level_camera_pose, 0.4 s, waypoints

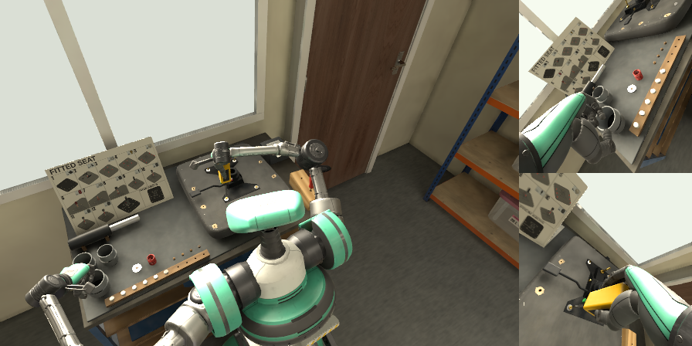R -132 895 905, 15 98 8, -36 -2 93, 36, tips 14 21 124, 22 71 126, 5 71 126, -12 71 122, -28 86 110. L -534 1007 476, -1 100 0, 3 0 -100, 10, tips 17 -29 106, 18 -65 107, 6 -43 74, -10 -40 66, -21 -39 59. Base. Camera 1914, 1 71 71, 100 -2 0
R467724476515598508464498593036t500500500i500500500m500500500r500500500l500500500 L366752369499600500503500400010t500500500i500500500m500500500r500500500l500500500 B500500500

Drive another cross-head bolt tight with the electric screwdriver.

R467725476515599508464498593020t501541483i499476492m499488495r501493498 Lt501501500i501501501m500500499r500500499l499500500
